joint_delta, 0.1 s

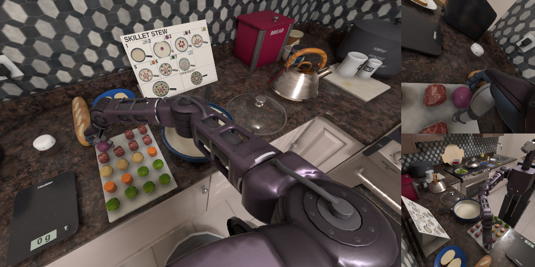R joints 75 4 -88 56 74 -46 4, 603 115 37, 0 0 -100, 65 76 0, 62, tips 13 2 105, 20 76 106, 5 77 105, -8 34 56, -18 33 50. Torso joints 730. Base. Camera 118 -38 542, 54 -31 -79, -50 -87 0

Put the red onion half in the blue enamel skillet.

R494499499497496506499501t500500500m500499500r500500500l500500499 B500500500
